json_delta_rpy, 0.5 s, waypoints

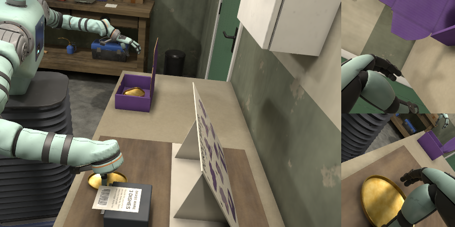R 335 -499 31, 0 2 -100, 16 99 2, 81, tips 13 -14 101, 18 95 100, 3 96 101. L 503 313 130, 49 0 -87, -74 52 -42, 56, tips 13 -5 105, 17 -73 106, 3 -73 105. Base. Camera 326 -1122 657, 24 82 -53, 97 -22 10

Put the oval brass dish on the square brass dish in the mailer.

{"right": {"position": {"x": -0.1, "y": 0.5, "z": -9.7}, "rotation": {"roll": 0.1, "pitch": 0.2, "yaw": -0.1}, "thumb": {"thumb_x": -0.1, "thumb_y": -3.4, "thumb_z": -1.5}, "index": {"index_x": 0.0, "index_y": 0.6, "index_z": 0.7}, "middle": {"middle_x": 0.0, "middle_y": -1.9, "middle_z": 1.6}}, "left": {"position": {"x": -0.3, "y": 0.3, "z": 0.1}, "rotation": {"roll": 0.0, "pitch": -0.1, "yaw": 0.0}, "thumb": {"thumb_x": 0.1, "thumb_y": 0.1, "thumb_z": 0.0}, "index": {"index_x": 0.0, "index_y": -0.2, "index_z": 0.0}, "middle": {"middle_x": 0.1, "middle_y": -0.7, "middle_z": 0.8}}}
